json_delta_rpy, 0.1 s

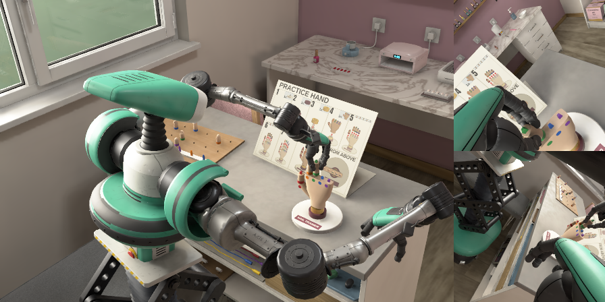R 329 -529 175, 1 0 -100, -6 100 0, 65, tips 15 7 124, 24 87 126, 7 87 125, -10 41 66, -21 39 60. L 477 -196 194, 2 1 -100, -99 16 -2, 9, tips 15 -33 124, 24 -55 126, 6 -58 126, -10 -43 56, -22 -42 51. Base. Camera -523 -998 1037, 54 66 -52, 75 -65 -5

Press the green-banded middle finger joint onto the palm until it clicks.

{"left": {"position": {"x": -0.4, "y": -0.4, "z": -1.2}, "grip": 0.00}}
